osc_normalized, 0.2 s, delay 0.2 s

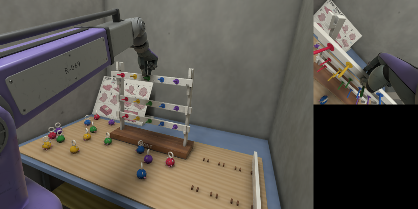R 750 140 372, 3 -10 -99, 99 16 1, 7, tips 16 36 121, 23 59 122, 7 57 123, -8 28 64, -17 31 56. Base. Camera 3 -328 515, 84 46 -30, 49 -87 4

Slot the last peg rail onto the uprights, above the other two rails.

[0.067, 0.001, -0.002, 0.000, 0.000, 0.000, 1.00, 0.000, 0.000, 0.000, 0.000, 0.000, 0.000, 0.000, 0.000, 0.000, 0.000, 0.000, 0.000, 0.000, 0.000, 0.000, 0.000, 0.000, 0.000]
